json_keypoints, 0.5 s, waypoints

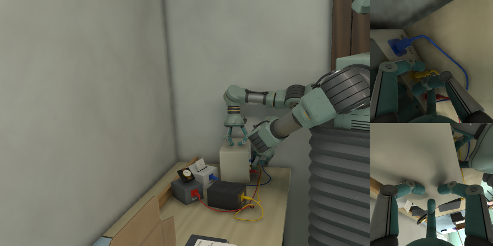R 621 -25 155, -14 21 -97, -89 41 21, 28, tips 0 -22 132, 19 11 133, -19 11 133. L 552 -110 32, 36 0 -93, -76 -58 -29, 33, tips 0 -28 103, 20 -11 133, -20 -11 133. Base. Camera -282 1076 625, 73 -65 -24, -68 -73 -8
{"right": {"points": [637.6, -49.7, 270.9, 642.7, -34.8, 149.5, 599.7, -15.1, 159.8], "thumb": [0.0, -22.2, 132.4], "index": [19.4, 11.1, 132.6], "middle": [-19.0, 11.1, 132.6]}, "left": {"points": [509.5, -109.7, 144.0, 532.1, -125.0, 24.2, 572.5, -94.5, 39.6], "thumb": [0.0, -28.3, 102.6], "index": [19.6, -11.2, 132.9], "middle": [-19.5, -11.3, 132.9]}, "base": [0.0, 0.0, 0.000]}

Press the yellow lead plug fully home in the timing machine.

{"right": {"points": [637.8, -49.9, 270.8, 643.1, -35.3, 149.3, 599.4, -15.2, 159.8], "thumb": [0.0, -22.3, 132.5], "index": [19.7, 10.8, 132.2], "middle": [-19.2, 11.4, 132.8]}, "left": {"points": [509.6, -109.8, 144.0, 538.4, -120.3, 26.5, 566.3, -99.2, 37.2], "thumb": [0.0, -28.4, 101.9], "index": [8.6, -4.8, 130.2], "middle": [-8.0, -4.5, 130.3]}, "base": [-0.1, -0.1, 0.000]}
